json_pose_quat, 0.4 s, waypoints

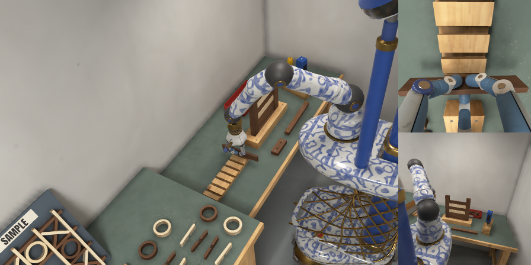R 464 198 57, 1 -7 -100, 86 -50 4, 11, tips 0 -13 145, 10 5 145, -14 8 147. Base. Camera -239 1208 1395, 49 -53 -69, -82 -55 -15
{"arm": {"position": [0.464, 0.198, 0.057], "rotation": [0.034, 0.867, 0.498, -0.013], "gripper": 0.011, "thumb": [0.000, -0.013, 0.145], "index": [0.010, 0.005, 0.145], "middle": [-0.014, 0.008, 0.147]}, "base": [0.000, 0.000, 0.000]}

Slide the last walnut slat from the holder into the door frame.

{"arm": {"position": [0.464, 0.194, 0.150], "rotation": [0.034, 0.866, 0.498, -0.014], "gripper": 0.000, "thumb": [0.000, -0.011, 0.144], "index": [0.008, 0.006, 0.145], "middle": [-0.008, 0.004, 0.144]}}
